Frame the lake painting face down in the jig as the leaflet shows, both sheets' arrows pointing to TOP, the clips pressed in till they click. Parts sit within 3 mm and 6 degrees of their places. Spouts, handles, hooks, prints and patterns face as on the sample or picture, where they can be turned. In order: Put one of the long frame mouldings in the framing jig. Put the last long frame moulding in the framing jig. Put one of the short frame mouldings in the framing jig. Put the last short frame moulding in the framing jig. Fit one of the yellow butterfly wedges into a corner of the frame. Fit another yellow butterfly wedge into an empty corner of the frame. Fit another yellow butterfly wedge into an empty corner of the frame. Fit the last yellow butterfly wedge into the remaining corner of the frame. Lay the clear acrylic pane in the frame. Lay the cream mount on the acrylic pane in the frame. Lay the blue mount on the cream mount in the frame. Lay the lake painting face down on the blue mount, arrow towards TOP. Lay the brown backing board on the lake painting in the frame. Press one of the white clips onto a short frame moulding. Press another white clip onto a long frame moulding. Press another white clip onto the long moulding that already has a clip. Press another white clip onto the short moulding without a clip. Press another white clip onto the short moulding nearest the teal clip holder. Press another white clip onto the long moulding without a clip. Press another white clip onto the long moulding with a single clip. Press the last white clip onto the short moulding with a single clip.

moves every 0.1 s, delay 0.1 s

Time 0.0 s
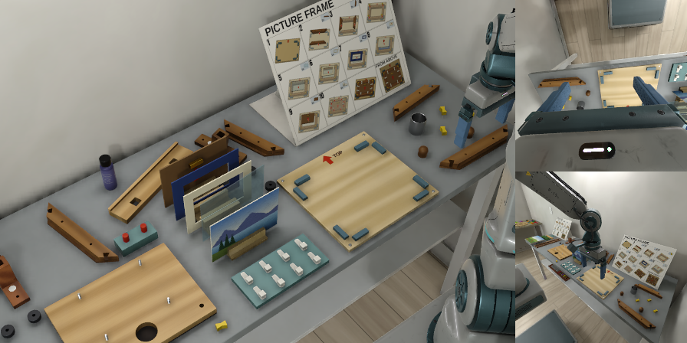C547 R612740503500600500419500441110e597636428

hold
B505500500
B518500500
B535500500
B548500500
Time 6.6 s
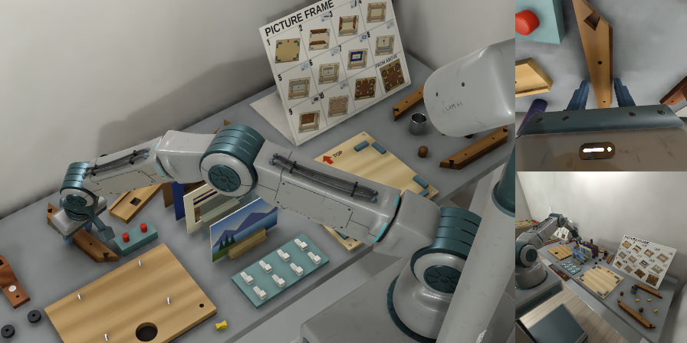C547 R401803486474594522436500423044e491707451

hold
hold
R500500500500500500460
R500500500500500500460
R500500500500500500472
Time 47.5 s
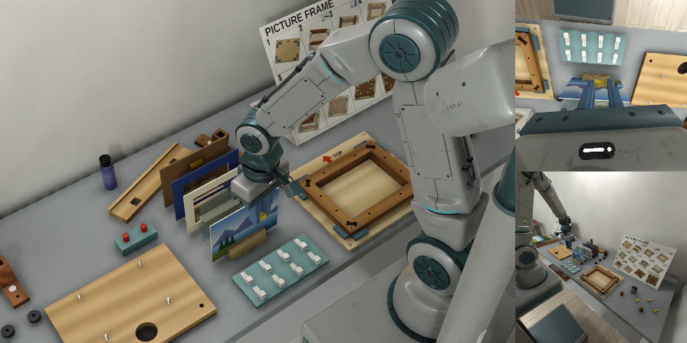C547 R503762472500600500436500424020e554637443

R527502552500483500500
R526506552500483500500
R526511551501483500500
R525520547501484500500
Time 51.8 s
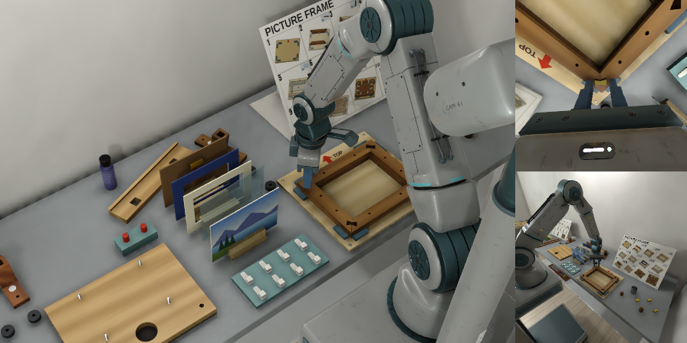C547 R529796521500600501486501401028e555661484

hold
hold
hold
R501502500
R501507500
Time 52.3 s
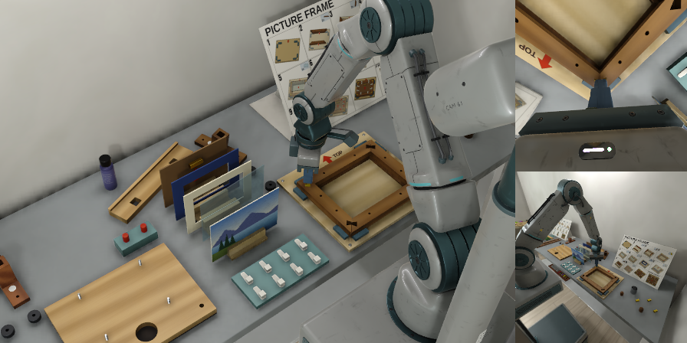C547 R529797521500600501486501401000e555661484

R500511500
R499513500
R499513500
R500514500
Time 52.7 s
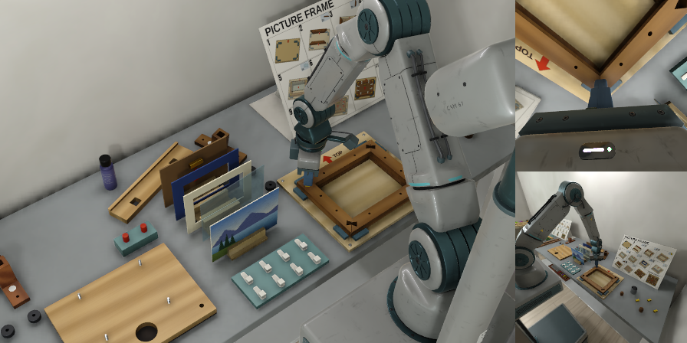C547 R529799521500600501486501401000e554663486

R500515500
hold
hold
R500504500499500500523
R502492501499501500500
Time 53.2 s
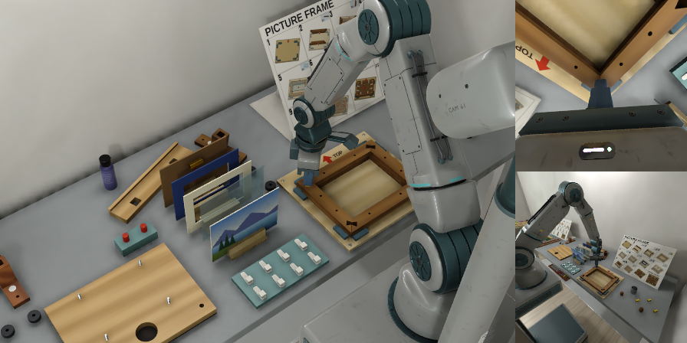C547 R529799521500600501486501401000e555663486

R511476507500505500500
R523463513501510500500
R536464519500515500500
R543473524500518500500
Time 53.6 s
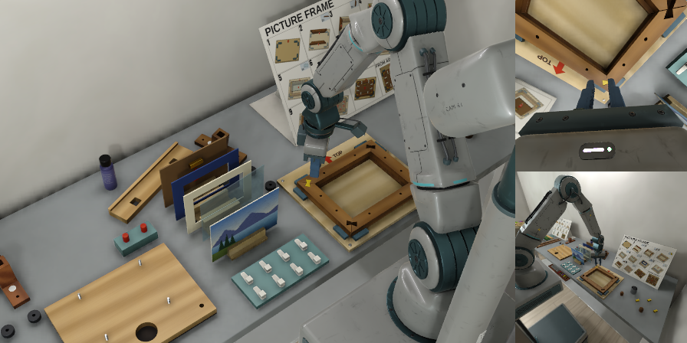C547 R537787526500600501474501403023e562656481

R547482526500520500500
R547489527500520500500
R547496527500520500500
R548500527500520500500
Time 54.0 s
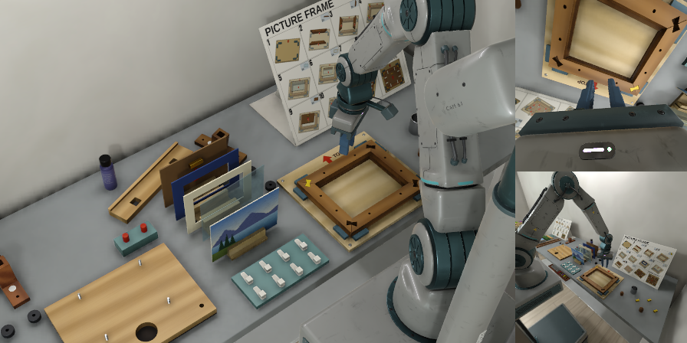C547 R556782536500600500449500414023e572655482

R548502527500521500500
R548503527500521500500
R547504527500521500500
R547504526500520500500
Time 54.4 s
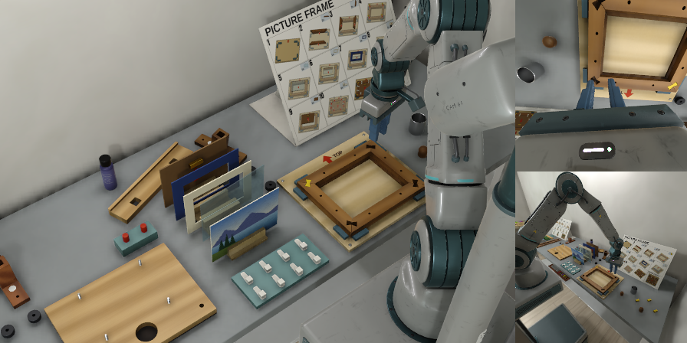C547 R575783547500600500426500432023e580659487

R548503527500520500500
R548504527500520500500
R548504527500520500500
R547504527500520500500
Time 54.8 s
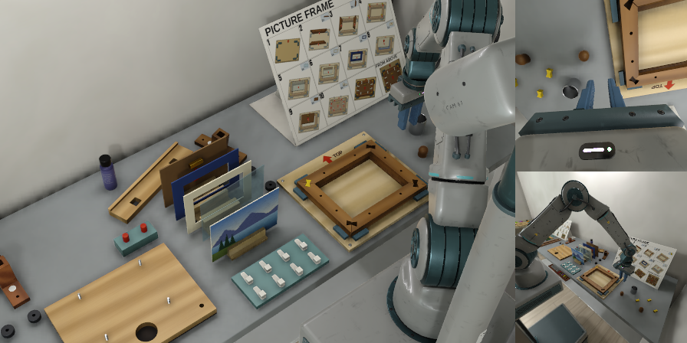C547 R594785558500600500411500455023e587666492

R547504527500521500500
R547507526500520500500
R542517523501518500500
R534528519501514499500
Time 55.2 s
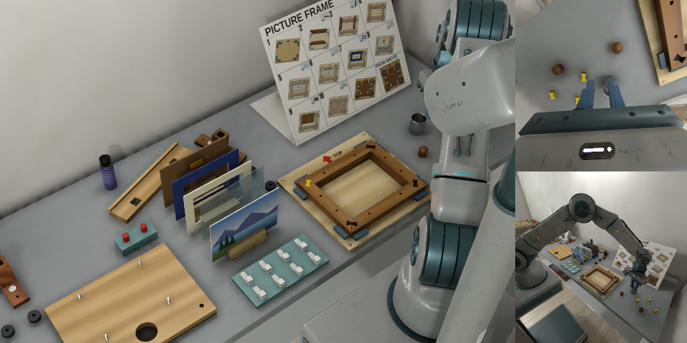C547 R613788568499600500402499481023e595677499

R520532512500509499500
R509528506500504500500
R503516501
R501506500
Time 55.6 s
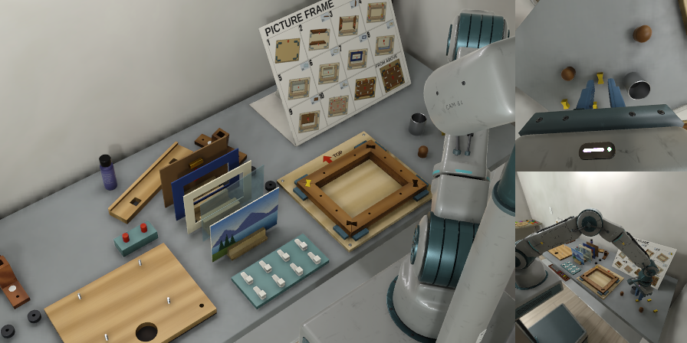C547 R618799571499600500401499489023e598687503

hold
hold
hold
R500506501
R500512502
